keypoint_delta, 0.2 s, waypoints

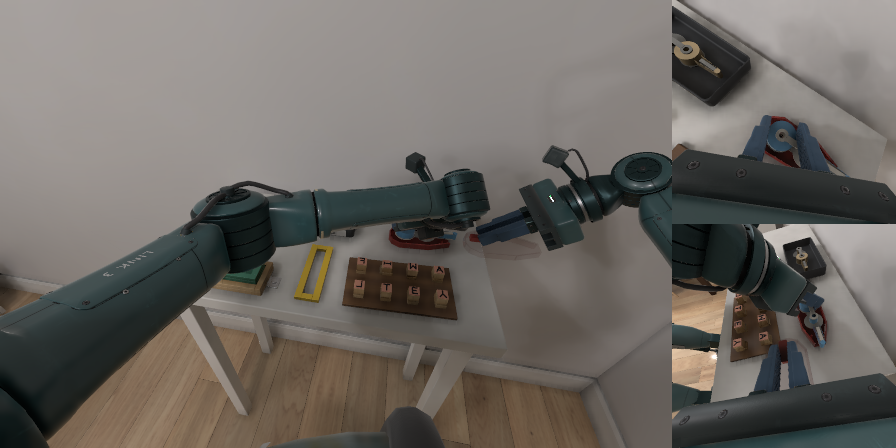R 260 353 385, -77 62 14, 18 0 98, 11. L 144 398 472, -14 76 64, 98 0 22, 34. Base. Head 12 41. Camera 441, 0 65 76, 100 0 0

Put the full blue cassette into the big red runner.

R500501500502500512499500491 L500508498466497495532497510 B500500500
